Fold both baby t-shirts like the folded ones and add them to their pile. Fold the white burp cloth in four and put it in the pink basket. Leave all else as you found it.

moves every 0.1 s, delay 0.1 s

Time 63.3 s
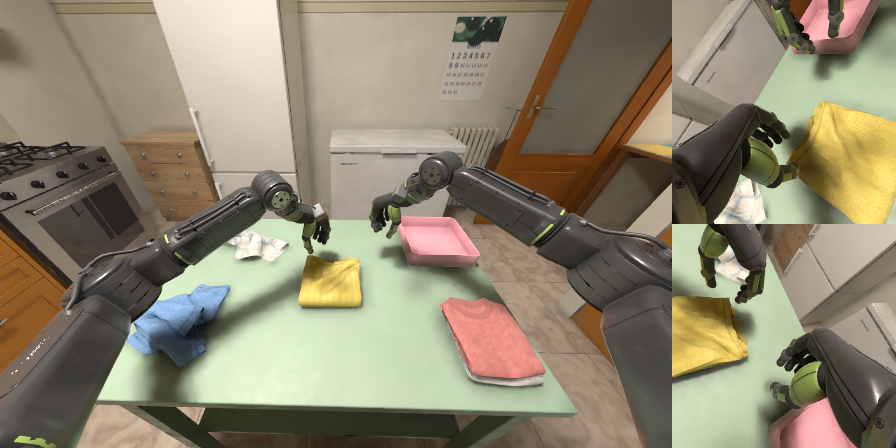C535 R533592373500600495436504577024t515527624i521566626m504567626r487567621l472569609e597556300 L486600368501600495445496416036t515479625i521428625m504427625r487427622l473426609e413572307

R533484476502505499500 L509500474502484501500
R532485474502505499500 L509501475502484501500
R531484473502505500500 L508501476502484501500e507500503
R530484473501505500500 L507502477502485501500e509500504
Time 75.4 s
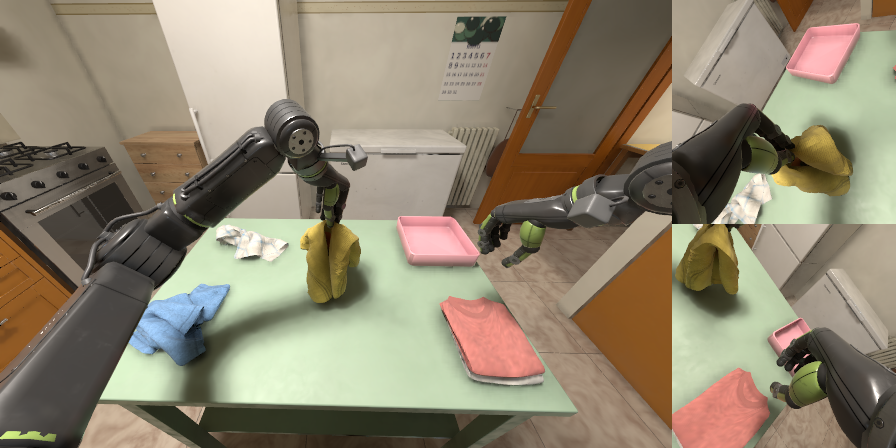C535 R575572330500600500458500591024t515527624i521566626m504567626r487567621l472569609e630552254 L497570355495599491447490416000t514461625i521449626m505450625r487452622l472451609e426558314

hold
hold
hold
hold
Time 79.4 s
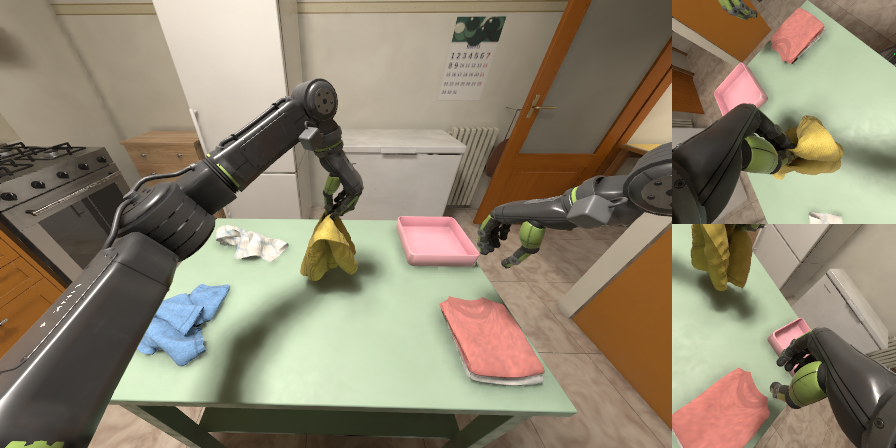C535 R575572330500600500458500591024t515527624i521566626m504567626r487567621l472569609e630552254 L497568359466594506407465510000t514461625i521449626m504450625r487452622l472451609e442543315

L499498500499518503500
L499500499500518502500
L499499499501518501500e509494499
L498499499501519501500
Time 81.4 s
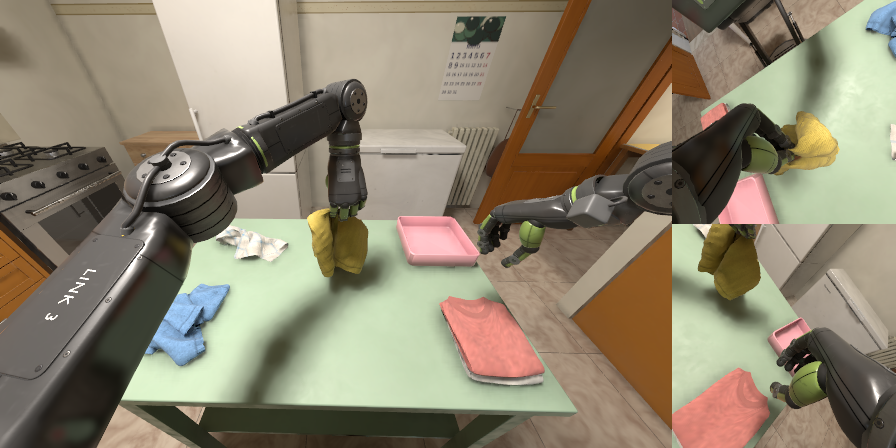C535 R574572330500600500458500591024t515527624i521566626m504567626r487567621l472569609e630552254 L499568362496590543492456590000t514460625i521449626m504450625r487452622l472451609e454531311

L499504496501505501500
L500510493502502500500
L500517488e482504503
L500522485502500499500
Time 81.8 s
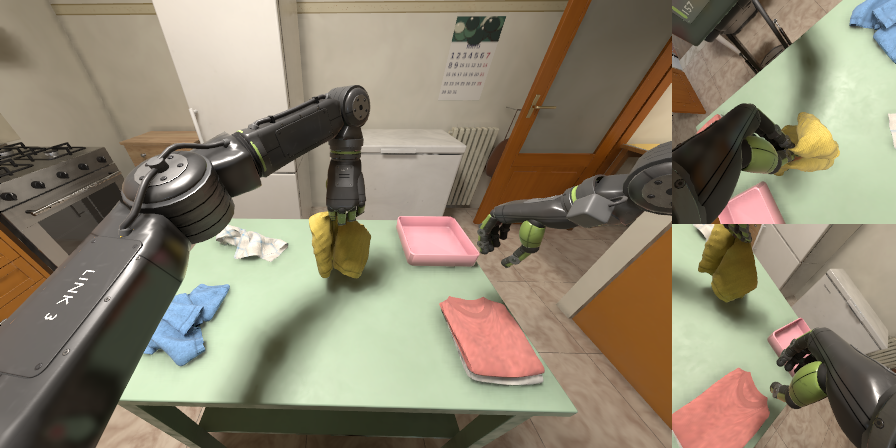C535 R574572330500600500458500591024t515527624i521566626m504567626r487567621l472569609e630552254 L499571361499589545501455589000t514460625i521449626m504450625r487452622l472451609e452532312

L500523483503500500500
L500524483503500500500
L500523483503500500500
L499523482503500499500
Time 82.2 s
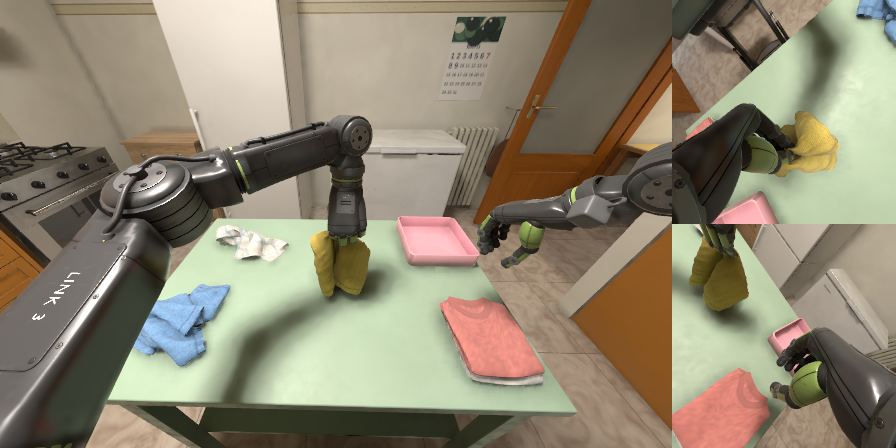C535 R575572330500600500458500591024t515527624i521566626m504567626r487567621l472569609e630552254 L500581355500587548501452587000t514460625i521449626m504450625r487452622l472451609e443536314

L499522482503500499500
L499523482502500500500
L499522481502500500500
L499522481503500500500
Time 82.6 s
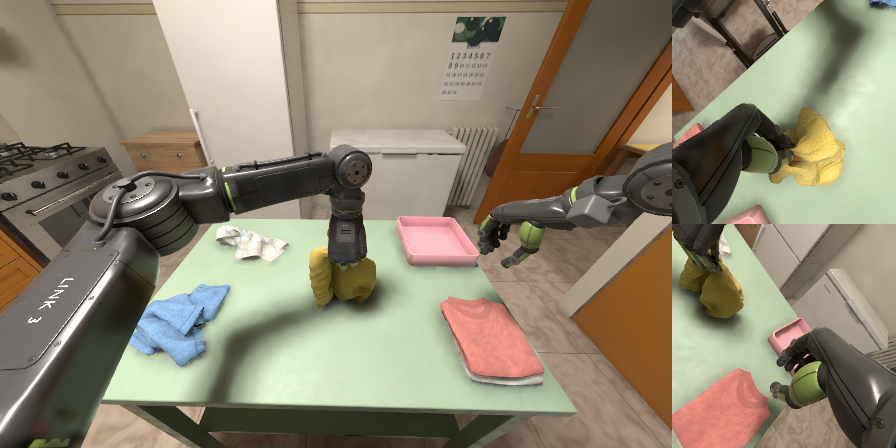C535 R575572330500600500458500591024t515527624i521566626m504567626r487567621l472569609e630552254 L500591348500585552501448585000t514460625i521449626m504450625r487452622l472451609e437540314

L499521481503500500500
L499521480503500500500
L499520479503500499500
L499520478503501499500
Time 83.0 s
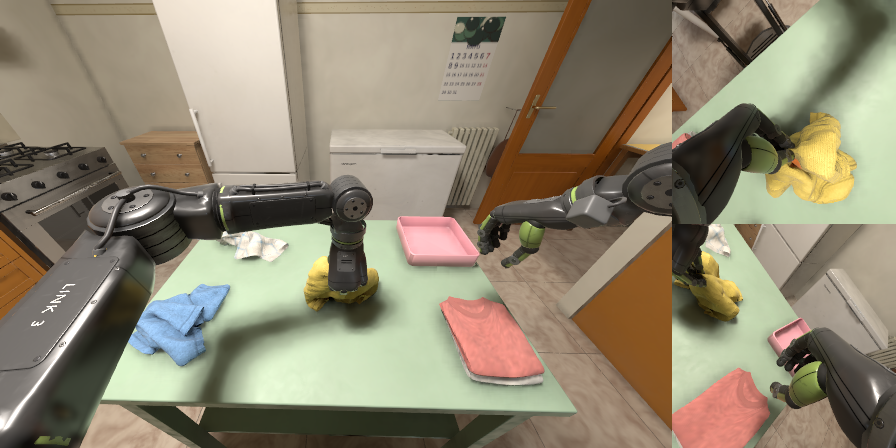C535 R575572330500600500458500591024t515527624i521566626m504567626r487567621l472569609e630552254 L500601340499583556500444583000t514460625i521449626m504450625r487452622l472451609e433544315

L499519478502501500500
L499518477502500500500
L499516476503500500500
L498515474503500500500
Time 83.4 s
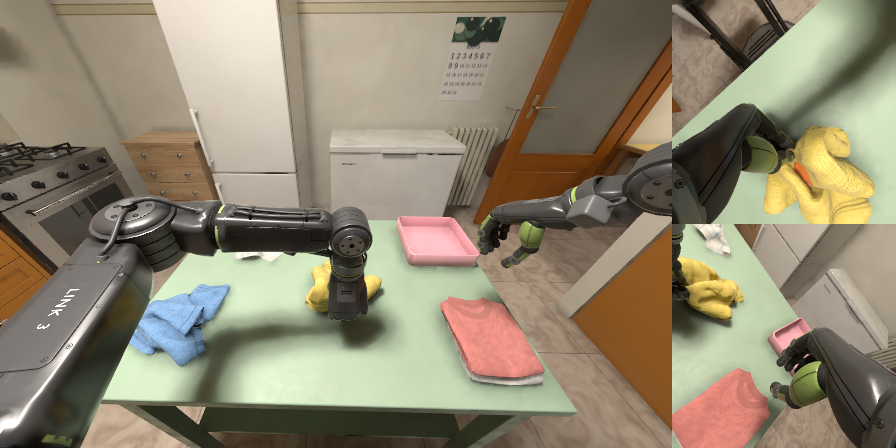C535 R575572330500600500458500591024t515527624i521566626m504567626r487567621l472569609e630552254 L500610331500581559501441581000t514460625i521449626m504450625r487452622l472451609e431548315

L499513473503500500500
L499511474503500500500e502502501
L499507478e504498500
Re500499498 L499504483502500500500e502499501
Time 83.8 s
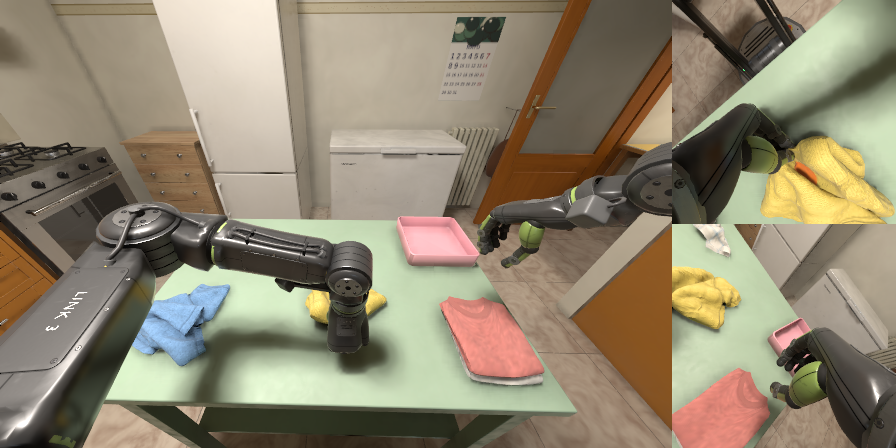C535 R575573330500600500458500591024t515527624i521566626m504567626r487567621l472569609e630552254 L500616320500578563501437578000t514460625i521449626m504450625r487452622l472451609e432551315

L499502490
hold
hold
hold
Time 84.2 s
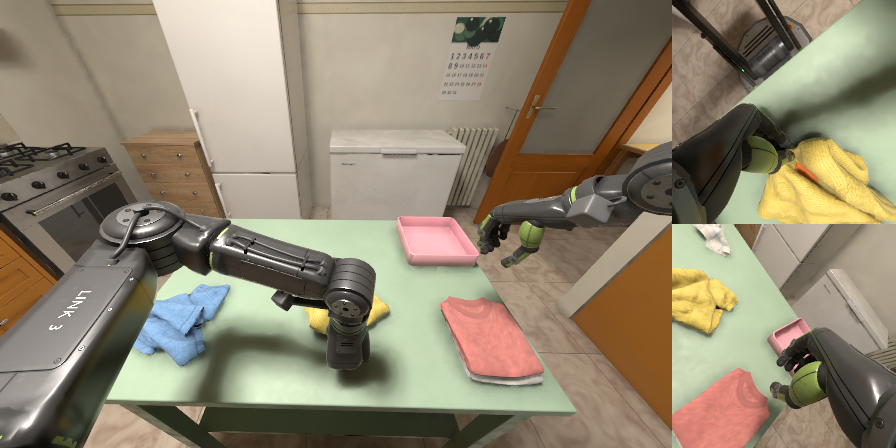C535 R575572330500600500458500591024t515527624i521566626m504567626r487567621l472569609e630551254 L500617316499576564501436576000t514460625i521449626m504450625r487452622l472451609e433550315

hold
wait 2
L499498500
hold
hold
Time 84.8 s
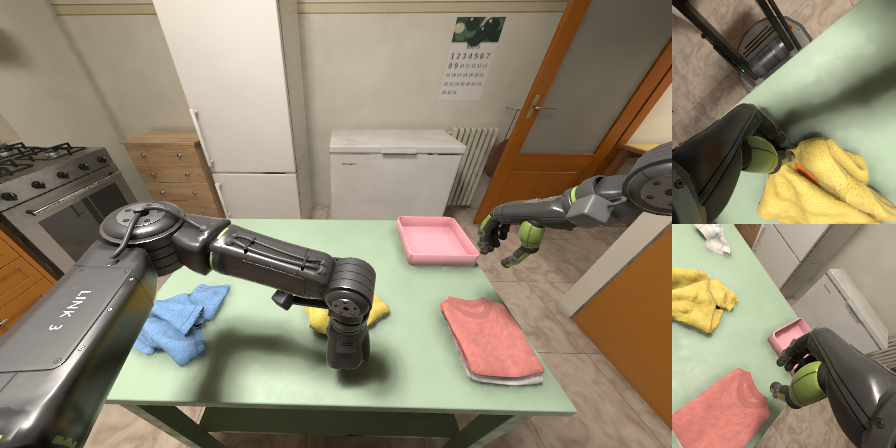C535 R575572330500600500458500591024t515527624i521566626m504567626r487567621l472569609e630551254 L500617316500577564501436577000t514460625i521449626m504450625r487452622l472451609e433550315

hold
Rt500494500i500506500m500506500r500506500l501506500 L499498498t506462479i497522489m500508495r500498500l499498501
L499497496t503483491i499505496m500496498r500491501l498490501
L500497496t501509499i500486499m500484500r499481501l499479501
L500497496t500519500i499480499m500481500r500480501l500477500
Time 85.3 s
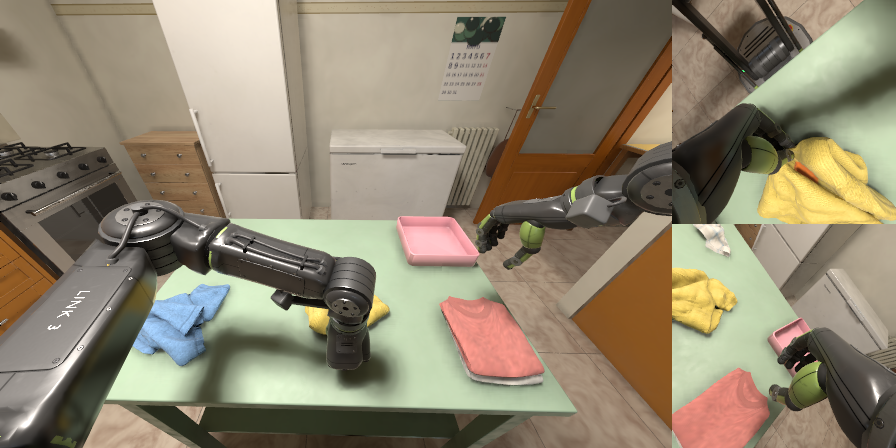C535 R575572330500600500458500591034t515523624i521571626m504572626r487572621l473574609e630551254 L500616315500577564501436577000t514459624i522447626m504446624r487447622l471446610e432550315

L499497495t501523501i499480499m500482501r501487499l501485499
L499496495t500515501i499488500m500490501r501491499l501493499
R498499500 L498490495498497499500t500505500i500497500m500497500l501497499
R496499501 L498482495496493499500
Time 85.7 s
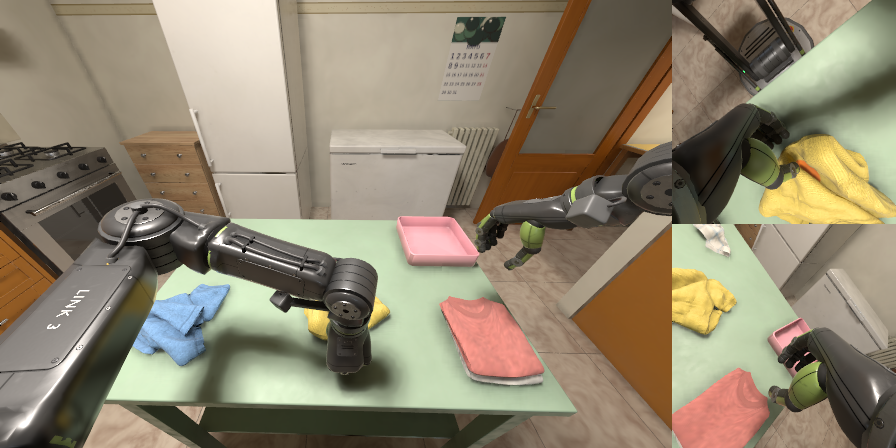C535 R575572330500600500458500591036t515522624i521572626m504573626r487573621l473575609e630551254 L500615314499577564500436577038t515480624i521426625m504427625r487429622l472427609e433549315

R494499503 L496473495493489499500t500499500m500501500
R493499504 L495468495492486498500
R493499505 L493473496492484498500
R492499505 L492481498493483498500
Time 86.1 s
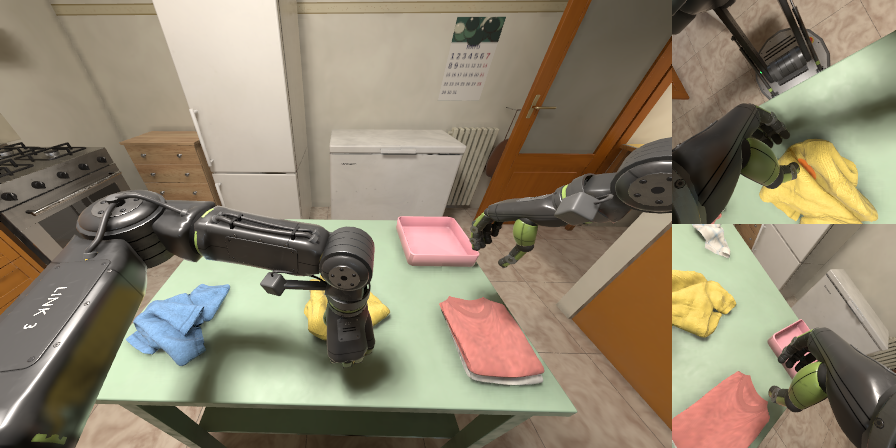C535 R572572332500600500458500591036t515522624i521572626m504573626r487573621l473575609e630551256 L498604311491583555485444582036t515479624i521427625m504428625r487427622l472425609e430545314

R491500505 L491487501495483497500e486494496
R490500506 L489489503497482496500
R490501506 L487491504497482497500
R490502505 L485492505497482497500
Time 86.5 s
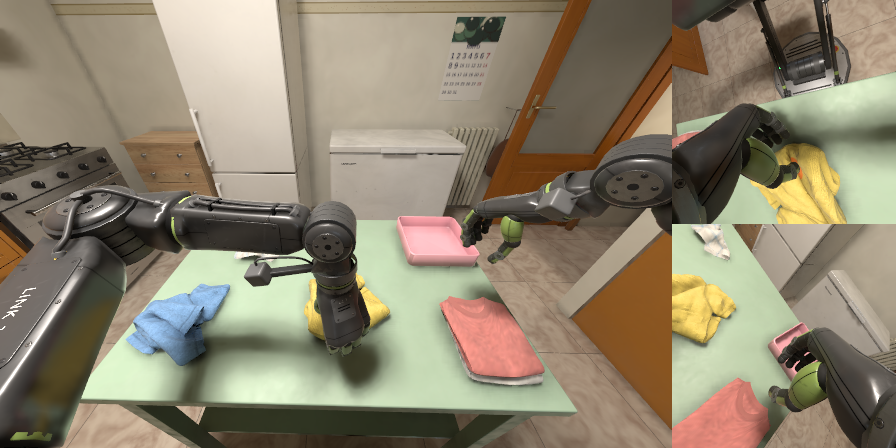C535 R569573335500600499458500591036t515522624i521572626m504573626r487573621l473575609e628551260 L494598312482587545461451578036t515479624i521427625m504428625r487427622l472425609e424543313

R490503505 L484493507497482496500
R489503506 L484493508497482496500
R489504506 L483493509497483497500
R489505506 L483494510497483497500
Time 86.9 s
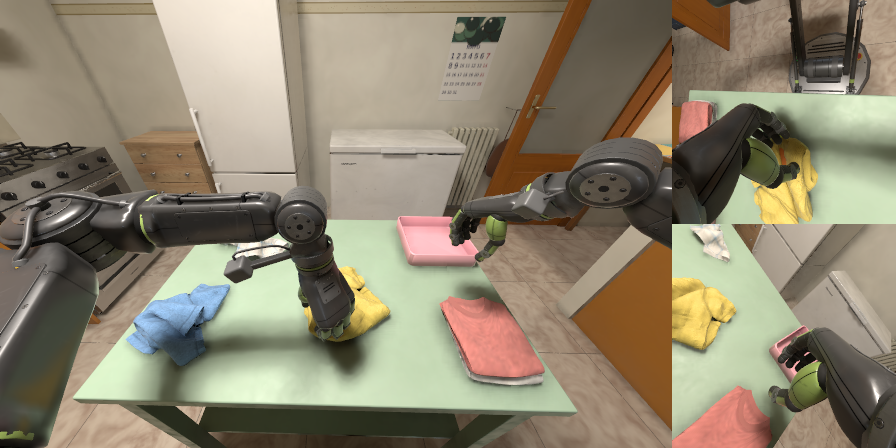C535 R565575338500600499458500591036t515522624i521572626m504573626r487573621l473575609e627551264 L487596315476590535439458567036t515479624i521427625m504428625r487427622l472425609e415544309

R488505506 L483494510497482496500
R488505506 L483495511497482496500e479499489
R488505506 L483495511497482497500
R488505506 L484496512497482497500
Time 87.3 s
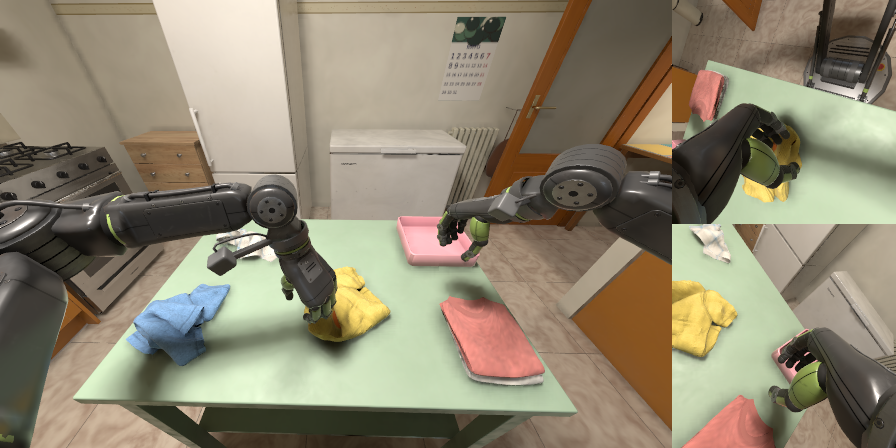C535 R560578341500600499458501591036t515522624i521572626m504573626r487573621l473575609e625551268 L480594319473593524421464550036t515479624i521427625m504428625r487427622l472425609e406544305

R487506506 L486497512497482497500
R487506507 L487497512497482497500
R487506507 L489497511497483496500
R487505507 L491498511497483496500
